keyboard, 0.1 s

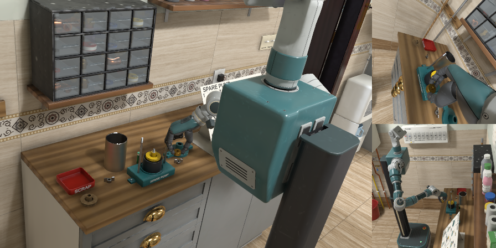R 81 731 1168, 0 100 2, -100 0 0, 18, tips 15 28 124, 24 62 125, 6 61 125, -10 43 56, -22 42 51. Base. Camera 1721, 7 47 88, 99 -15 0

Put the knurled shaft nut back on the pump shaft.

> a21 r2 w7 x15
